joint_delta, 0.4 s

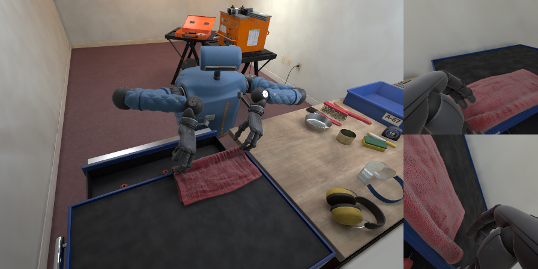R joints 149 57 -115 116 62 -96 46, 571 -392 172, 1 -59 -81, 99 -11 10, 50, tips 17 13 123, 27 80 125, 6 80 124, -13 40 66. L joints 114 16 -76 102 63 -66 95, 565 -115 172, 1 -59 -81, -99 13 -11, 50, tips 17 -14 124, 27 -80 125, 6 -80 125, -13 -40 67. Torso joints 185. Camera 1043 -532 715, -69 34 -64, 42 91 3

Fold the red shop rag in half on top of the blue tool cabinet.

R483506494518483501520501t500500500i500500500m500500500r500500500 L479503491517473506519501t500500500i500500500m500500500r500500499
